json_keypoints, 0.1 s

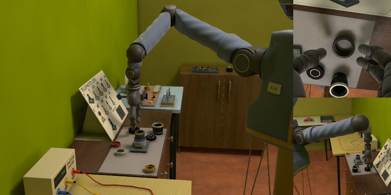R 477 -616 54, 0 0 -100, -66 -75 0, 65, tips 0 -45 171, 15 43 173, -15 43 172. Base. Camera 1377 703 670, -57 -77 -29, -80 60 -1
{"arm": {"points": [477.3, -616.1, 173.9, 504.8, -584.3, 53.7, 448.9, -648.6, 54.1], "thumb": [0.0, -44.6, 170.9], "index": [15.2, 42.9, 172.9], "middle": [-15.2, 43.3, 172.5]}, "base": [0.0, 0.0, 0.000]}

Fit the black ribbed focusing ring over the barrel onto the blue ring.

{"arm": {"points": [477.0, -617.9, 165.3, 505.4, -586.2, 45.3, 449.5, -650.5, 45.3], "thumb": [0.0, -44.8, 170.9], "index": [15.2, 42.8, 173.3]}}
